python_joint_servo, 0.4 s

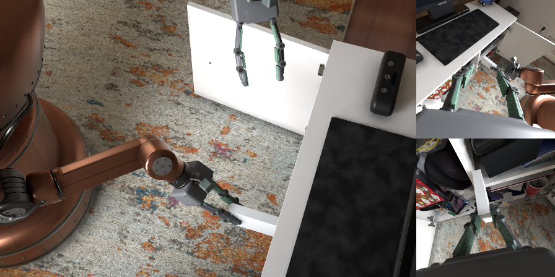R joints 33 -5 -33 77 -36 -56 55, 716 22 326, 71 1 -71, 0 -100 0, 24. L joints 39 54 0 120 81 -79 -20, 707 236 644, 33 -62 -71, -88 -47 0, 66. Torso joints 66. Camera 881 -548 1829, -17 44 -88, 95 32 -3
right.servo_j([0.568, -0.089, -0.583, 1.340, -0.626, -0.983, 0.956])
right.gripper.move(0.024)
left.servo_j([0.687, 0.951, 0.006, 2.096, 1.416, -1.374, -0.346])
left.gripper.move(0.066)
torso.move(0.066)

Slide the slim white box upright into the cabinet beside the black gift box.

right.servo_j([0.595, -0.089, -0.571, 1.310, -0.614, -0.972, 0.957])
right.gripper.move(0.019)
left.servo_j([0.687, 0.951, 0.007, 2.098, 1.416, -1.374, -0.344])
